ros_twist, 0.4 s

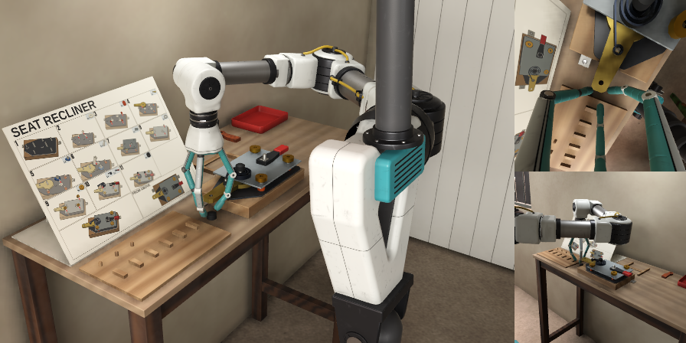R 470 -107 36, -1 0 -100, -100 9 1, 33, tips 0 -23 199, 20 12 199, -20 12 199. Base. Camera -307 791 708, 52 -73 -44, -81 -58 1

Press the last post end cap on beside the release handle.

twist: {linear: {x: 0.000, y: -0.025, z: -0.038}, angular: {x: 0.00, y: 0.00, z: 0.00}}
gripper: {position: 0.034}
thumb: {thumb_x: 0.000, thumb_y: 0.000, thumb_z: 0.000}
index: {index_x: 0.000, index_y: 0.000, index_z: 0.000}
middle: {middle_x: 0.000, middle_y: 0.000, middle_z: 0.000}
cmd_vel: {linear: {x: 0.000, y: 0.000}, angular: {z: 0.000}}
